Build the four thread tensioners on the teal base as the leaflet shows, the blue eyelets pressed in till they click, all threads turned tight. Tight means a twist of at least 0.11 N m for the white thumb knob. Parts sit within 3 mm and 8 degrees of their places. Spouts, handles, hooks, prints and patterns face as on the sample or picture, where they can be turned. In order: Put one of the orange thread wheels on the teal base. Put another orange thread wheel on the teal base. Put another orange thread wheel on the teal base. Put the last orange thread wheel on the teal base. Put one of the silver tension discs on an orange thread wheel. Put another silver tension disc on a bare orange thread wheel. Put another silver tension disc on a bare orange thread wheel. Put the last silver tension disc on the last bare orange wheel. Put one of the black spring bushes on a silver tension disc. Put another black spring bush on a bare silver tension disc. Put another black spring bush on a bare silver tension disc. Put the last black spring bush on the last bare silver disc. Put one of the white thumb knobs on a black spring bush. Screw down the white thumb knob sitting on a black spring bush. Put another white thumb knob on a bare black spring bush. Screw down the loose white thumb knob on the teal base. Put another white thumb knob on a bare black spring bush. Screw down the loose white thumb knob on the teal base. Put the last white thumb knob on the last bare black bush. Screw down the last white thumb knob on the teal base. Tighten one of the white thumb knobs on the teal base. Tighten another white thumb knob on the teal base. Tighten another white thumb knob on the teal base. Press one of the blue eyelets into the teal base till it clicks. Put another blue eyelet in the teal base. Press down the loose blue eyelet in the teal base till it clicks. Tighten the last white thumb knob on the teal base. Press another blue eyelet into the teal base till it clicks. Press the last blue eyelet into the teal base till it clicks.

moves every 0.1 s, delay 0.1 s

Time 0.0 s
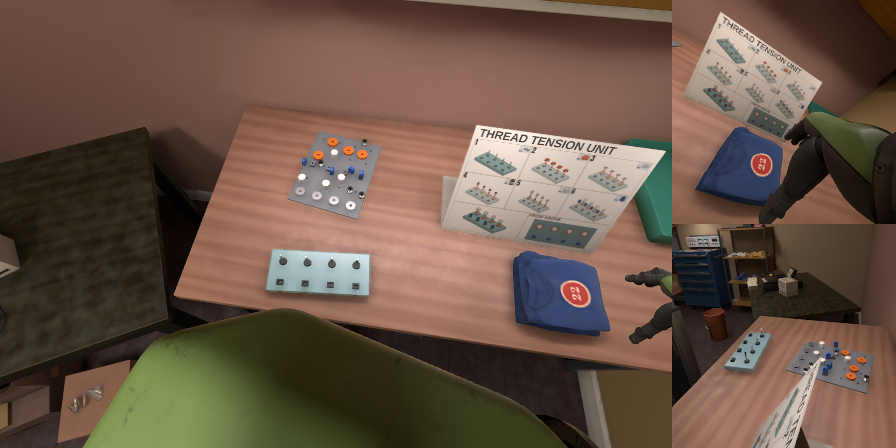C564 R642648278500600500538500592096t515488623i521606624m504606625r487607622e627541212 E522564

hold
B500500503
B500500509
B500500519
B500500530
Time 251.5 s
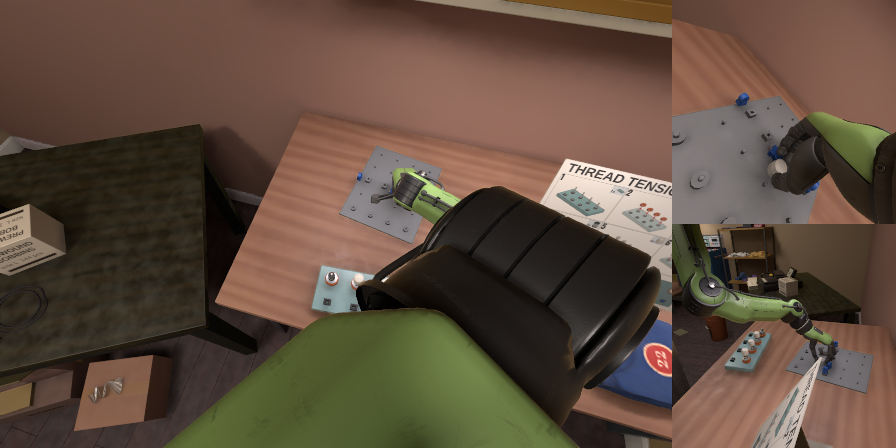C562 R548689373511599505508495600023t515528625i524570626m507563626r490540566e581613290 E460562

Rt500505499i499495499m500498499r500500499
Rt500507498i499494499m499497498r500500497
hold
Rt500508498i500496499m500494498r500500497
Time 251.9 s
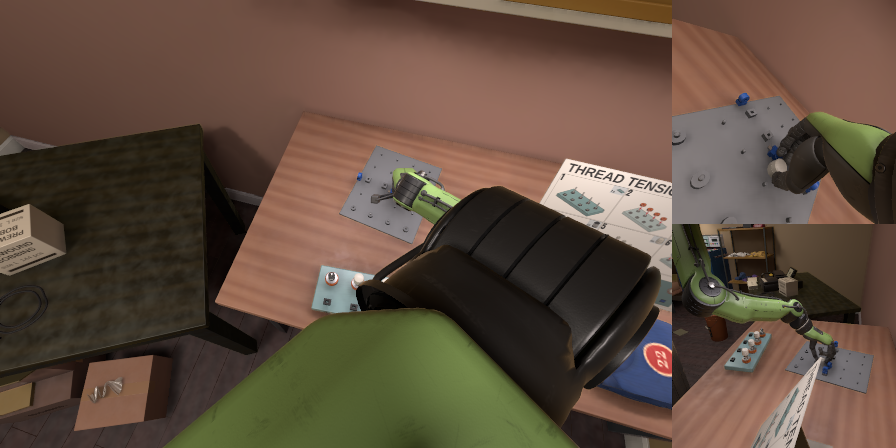C562 R548689373511599504508495600019t515531624i523566625m506563625r490540564e581613290 E460562

Rt500508498m500493498r500500497
Rt500509497
Rt500510497m500492497r500500497
R500501499i500497500
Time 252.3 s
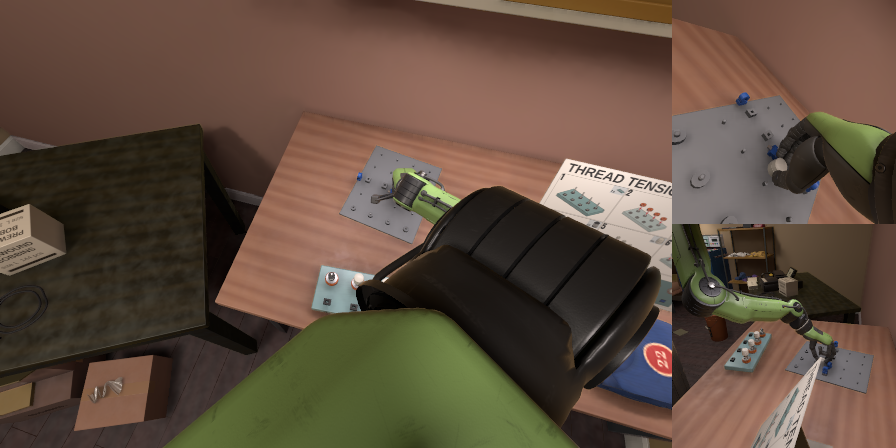C562 R548689373511599504508495600017t516532624i524565625m506562626r490540561e580613290 E460562

R501501498r500501497
R502501495500499500500
R503501492500497500500
R505501491500497500500t499510497i499498499r500501499
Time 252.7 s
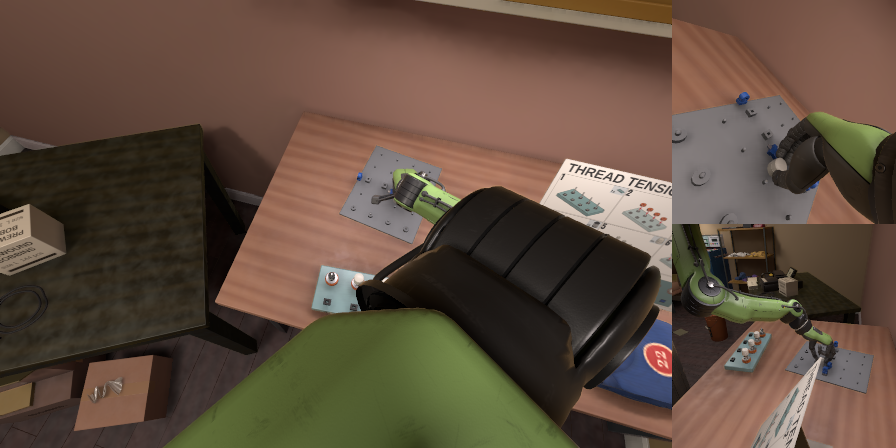C562 R549689371511599504507495600016t516532624i524564625m507562626r490541557e583612289 E460562

R505500490500496500500
R504501490500496500500
R503501492500496500500r500501499
R501501494500497500500
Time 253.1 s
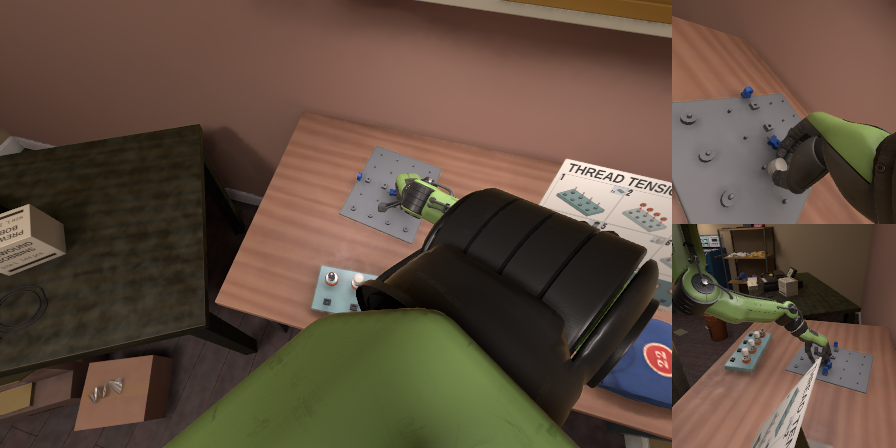C562 R550689368511599505502495600016t516532624i523564625m507562626r490542557e586610287 E460562

R501501497
hold
hold
Rt499507498i500499500m499494498
Rt500502499m500498499
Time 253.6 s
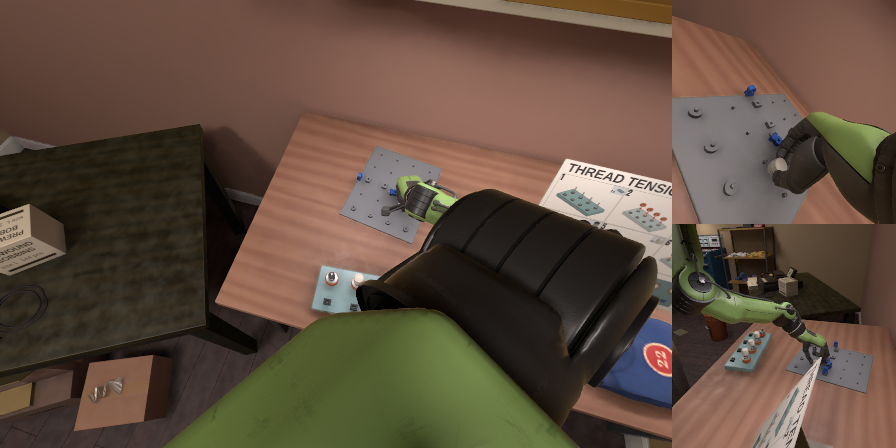C562 R551689366510599505499495600016t515532624i523564625m507562625r490543556e587609287 E460562

Rt500499500i500501500m500501500
Rt500498500i500502500m500502500
Rt500497500i500504500m500503500
Rt500496500i500505500m500504500
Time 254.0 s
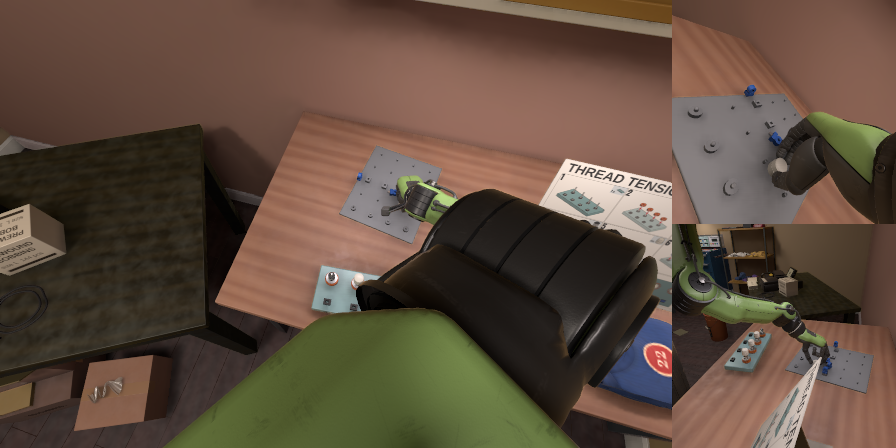C562 R551689366511599505499495600020t515530624i523565625m507564626r490543556e587609287 E460562

Rt500494500i500504500m500507500r500498504
Rr500499505
Rr500499505
Ri500501501r500499506
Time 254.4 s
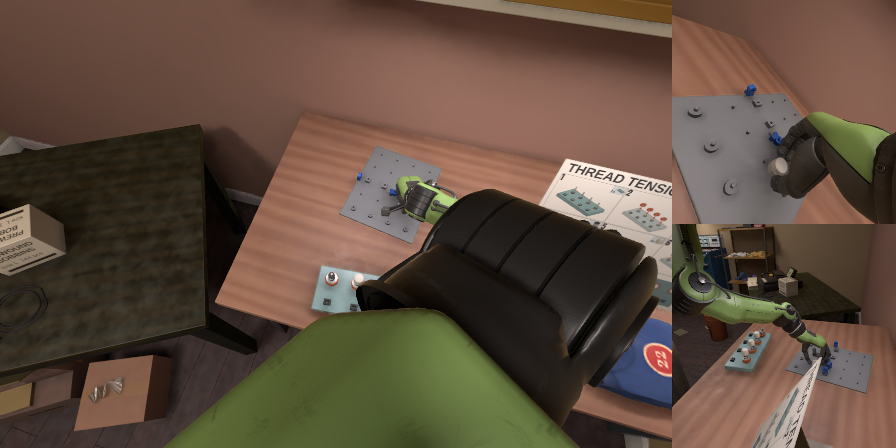C562 R551690366510599505499495600032t515524624i524570625m507571626r490542560e587609286 E460562

hold
Rt500499501i500501500r500499504
R500500500500502500500
R500501501498510500500
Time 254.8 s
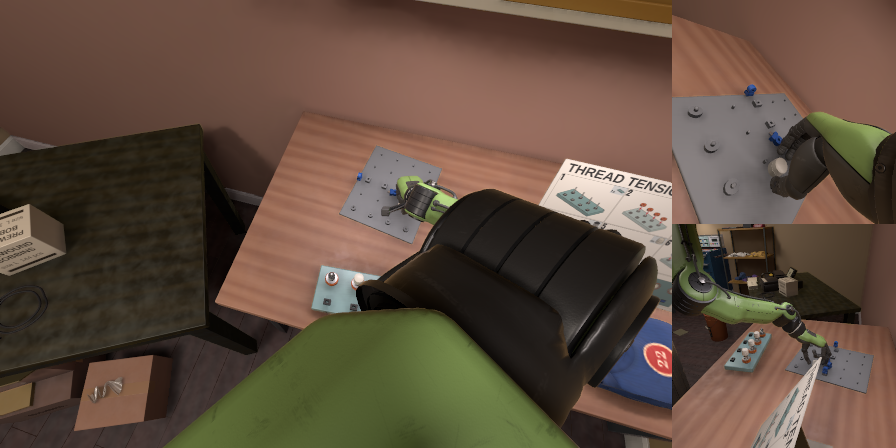C562 R551690366510599505499495600034t515522624i524571626m507571626r490540566e587609286 E460562

R499502501496518500500
R499502501496518500500
R500502501497514500500
R500501500499508500500
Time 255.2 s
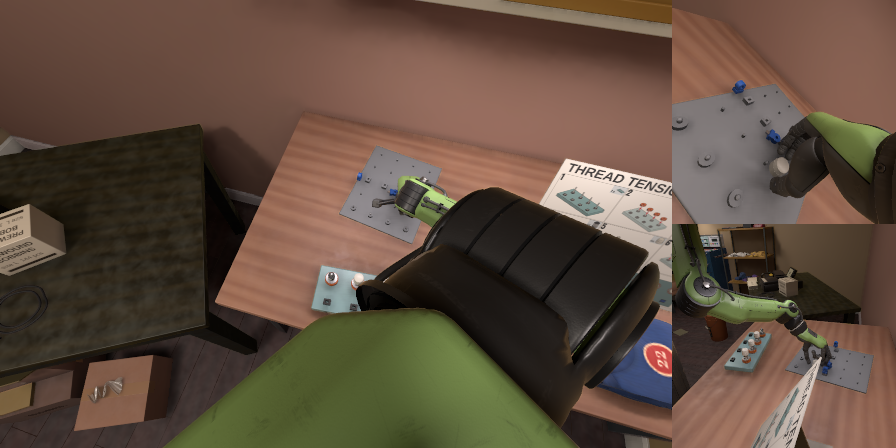C562 R551690366511599498522499598034t515522625i524572625m507571626r490540566e581614288 E460562

hold
R501500500500500500500
hold
R500500500
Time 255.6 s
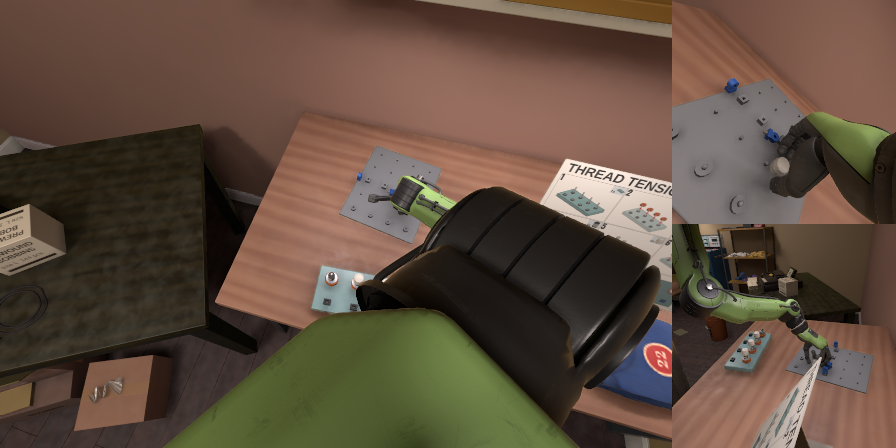C562 R551691366510599497526500596034t515522625i524572625m507571626r490540566e580614288 E460562

Rt500506500i500496500m500495500
Ri500495500
Rt500506500i500495500m500494500
Rt500506500i500495500m500494500
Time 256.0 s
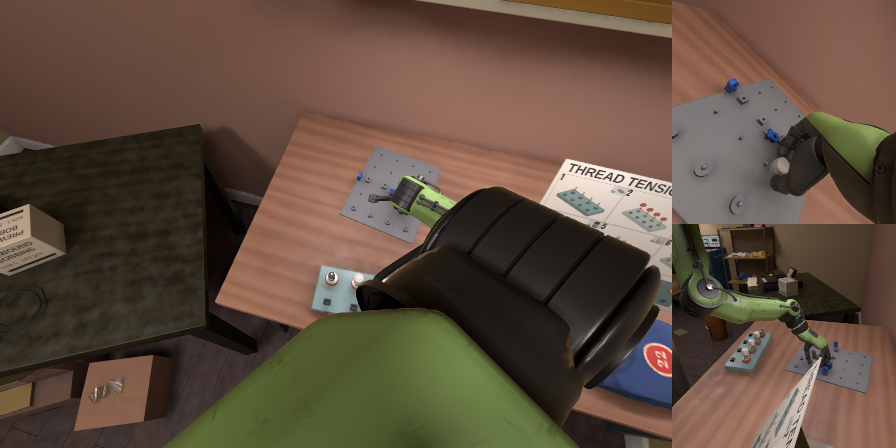C562 R551691366510599497526500596025t515527625i524568625m506567626r490540566e580614288 E460562

Ri500495500m500494500
Rt500500499i500495500m500497500
Rt500505499i500499500m500498499
Rt501510497i499498499m500497498r500500498
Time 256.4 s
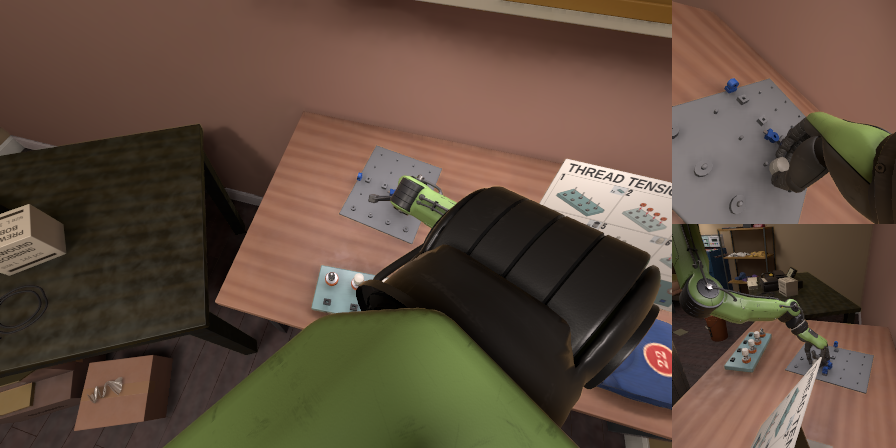C562 R551691366510599497526500597020t515529625i524564626m507563626r490540566e580614288 E460562

R500499500t501515496i499497498m499495497r500500497
R500497500500502500500i499495498r500500497
R500495500500505500500m500494498r500500497
R499490500500510500500i499494499r500500497
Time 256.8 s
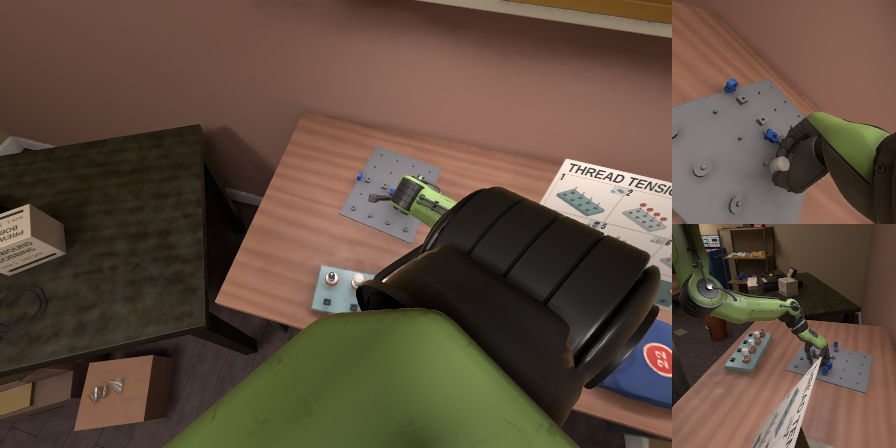C562 R551690366510599497527500596018t515531624i523565625m506563625r490540563e581614288 E460562

R499487500500514500500r500500497
R499485500500516500500r500500497
R497485498500515500500
R493486492500505500500r500501497
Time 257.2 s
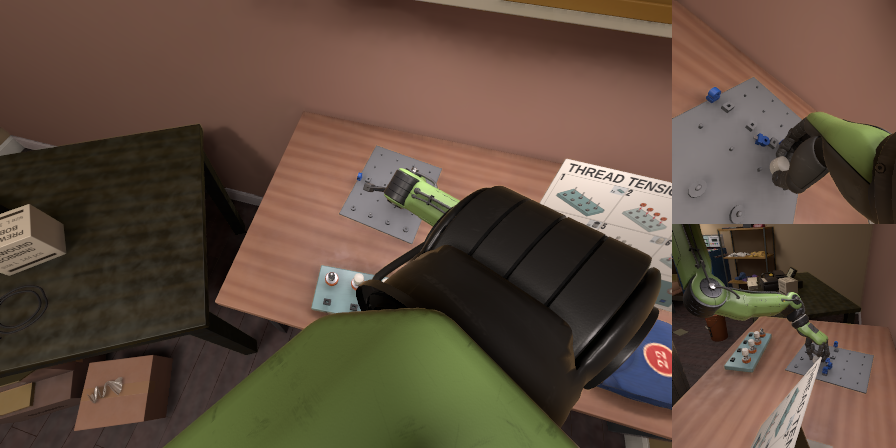C562 R551685366509599495545500589018t515531624i523565626m507563626r490540560e579614290 E460562

R488487486500493500500
R488490485500486500500
R489494487500484500500r500501499
R489497488500483500500
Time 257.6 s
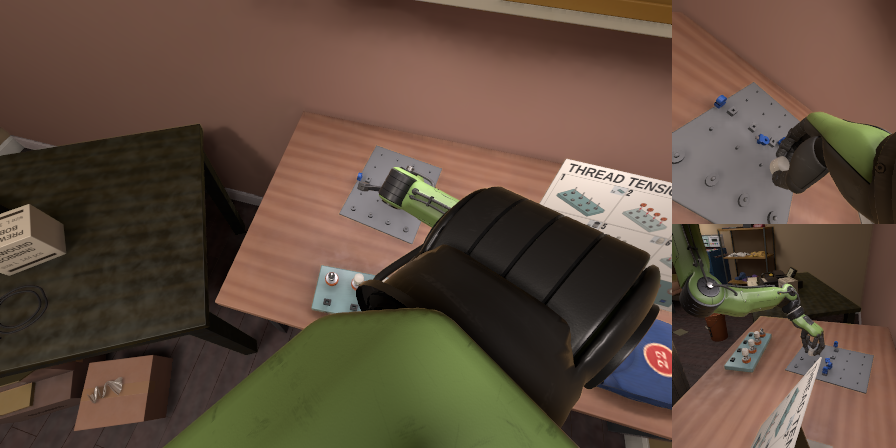C562 R546679361510599496538500592018t515531624i523565626m507563626r490541557e583612287 E460562

R488498487500482500500
R487498486500482500500t501511497r500501499
R486497485500483500500
R486497483500483500500
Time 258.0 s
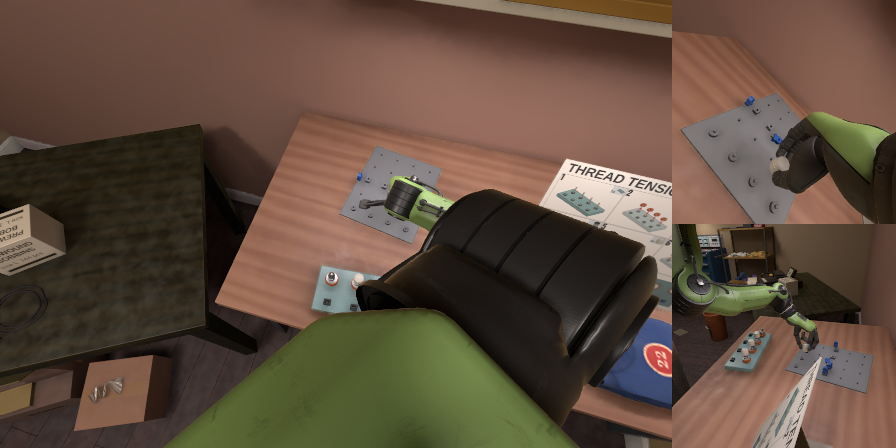C562 R541678356511599499512500599018t515531624i523565626m507563626r490543556e588609284 E460562

R485497482500483500500
R483496480500483500500
R481496478500483500500
R478496476500483500500
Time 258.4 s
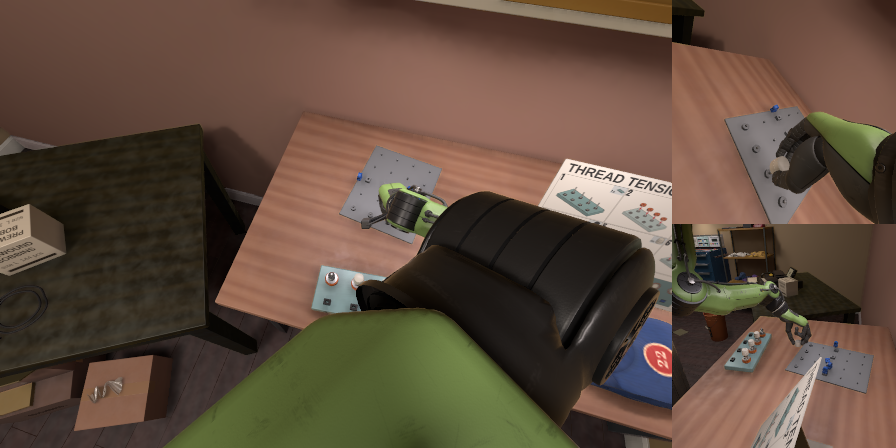C562 R534676348511599501486500599018t515531624i523564626m507563626r490543555e590608279 E460562

R476495473500483500500
R473494469500483501500
R471493466500483500500
R469492463500484500500
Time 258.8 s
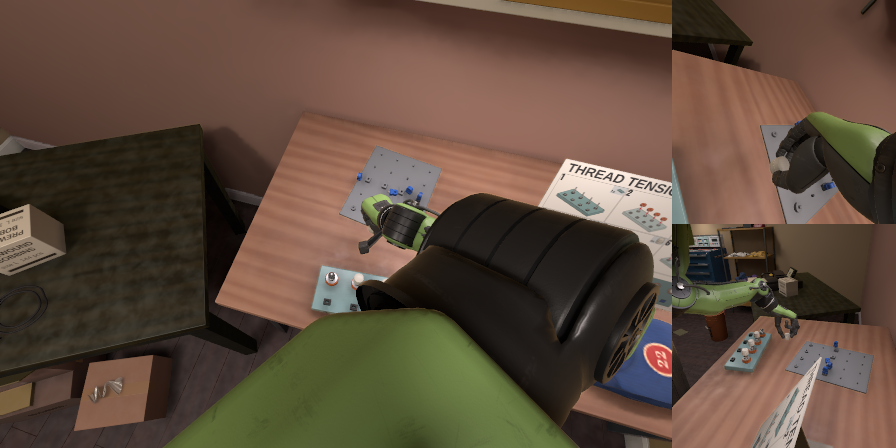C562 R523674336510599504461500592018t515531624i523564626m507563626r490543555e588612269 E460562

R468492461500485500500
R467493461500485500500
R467493462500486500500
R471494466500488500500
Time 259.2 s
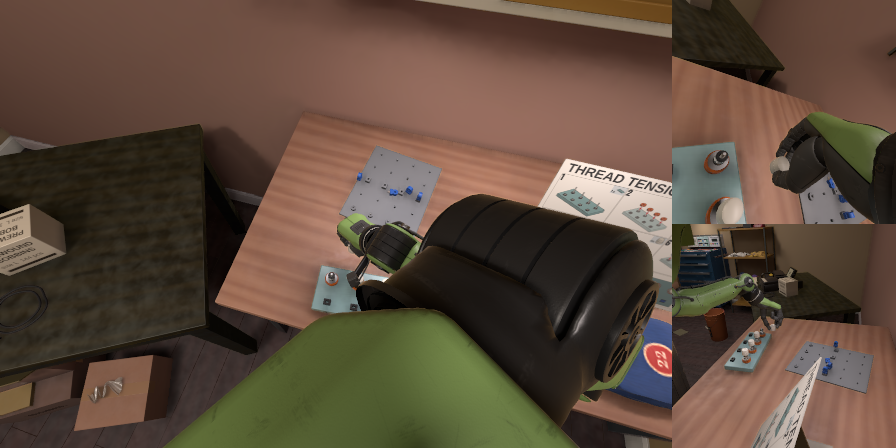C562 R509670321509599506441500581018t515531624i523564626m507563626r490543555e577620251 E460562

R476497472500490500500
R484502481500494500500
R491506489499497500500
R496505495
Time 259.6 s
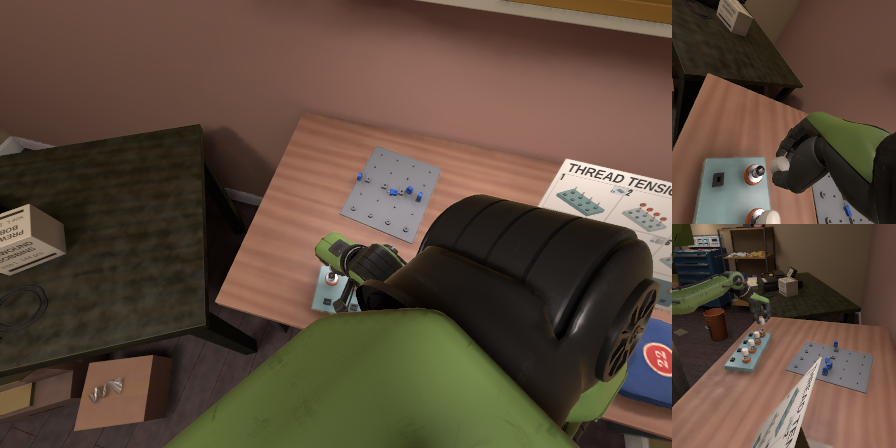C562 R501669311508599508431500573018t515531624i523564626m507563626r490543555e567622240 E460562

hold
hold
R499503499
R500507499500499501500
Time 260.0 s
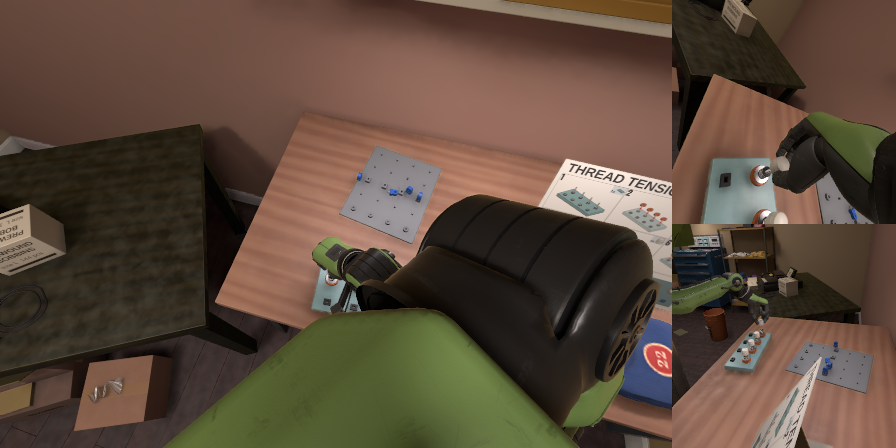C562 R500670310508599507431501572018t515531624i523564626m507563626r490543555e566622239 E460562

R500508499
R500507499500500500500
R500506500500500500500
R500505500
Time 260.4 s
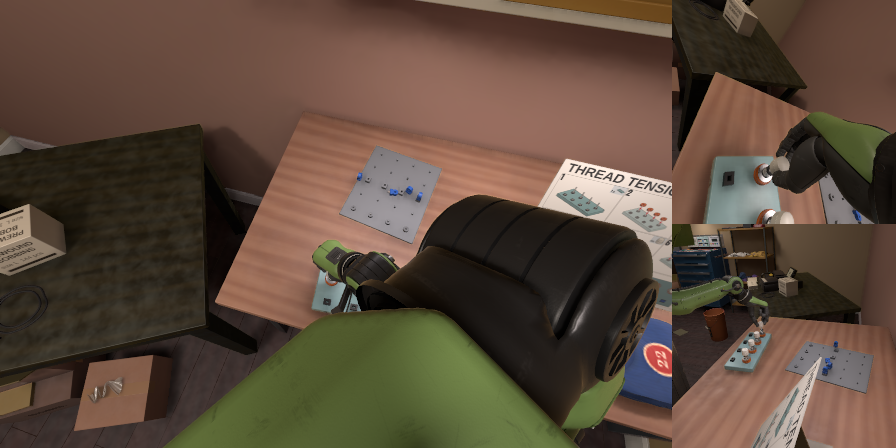C562 R500674310507599507431500572018t515531624i523564626m507563626r490543555e566622238 E460562

R500504500
R500503500
R500502500
hold
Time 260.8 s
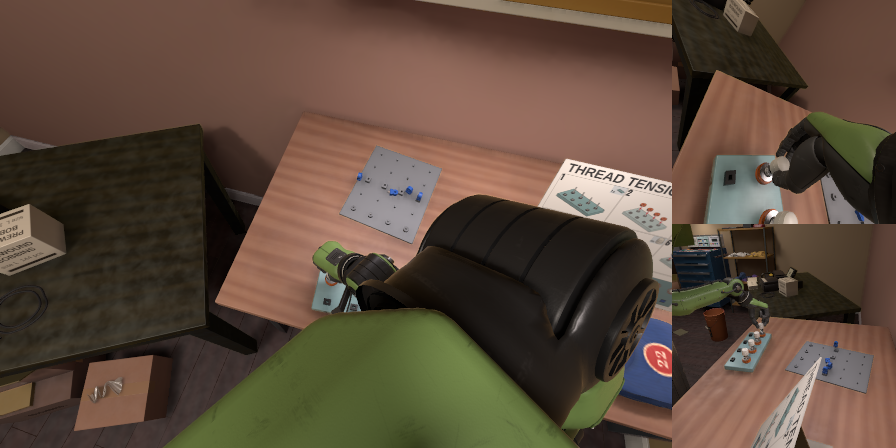C562 R500675310507599507430500572018t515531624i523564626m507563626r490543555e566622238 E460562

hold
R500503500
R500504499i500493498
R500504499
hold
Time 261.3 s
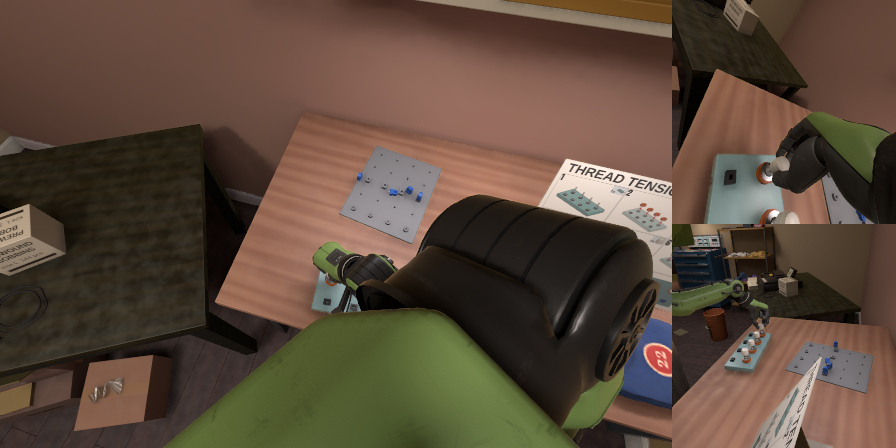C562 R500676310507599507430500572018t515531624i524564626m507563626r490543555e565622238 E460562

R500501499
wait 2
Rt501505499i499497499m500496499
Rt500501500i500500501m500499500
Rt500499500i500502500m500502500
Rt500497500i500503500m500503500
Rt500496500i500504500m500504500
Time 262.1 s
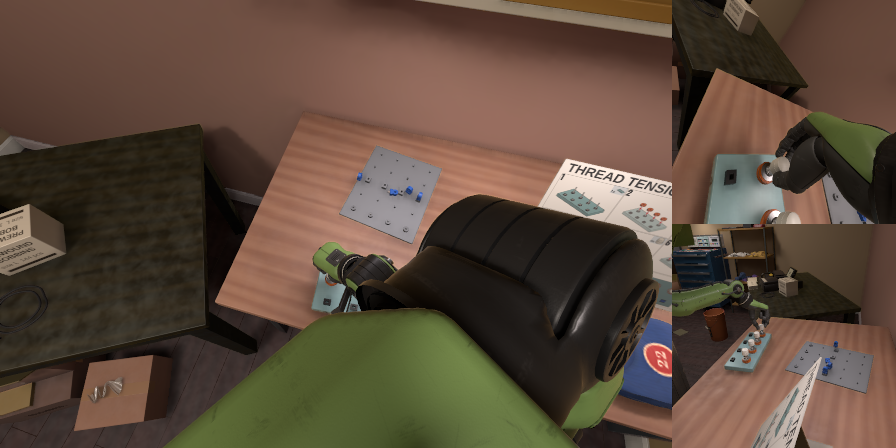C562 R500676310507599507430500572021t514529625i524565626m507565626r490543555e565622238 E460562

Ri500503500
Rm500502500
Rr500499504
Rr500499505
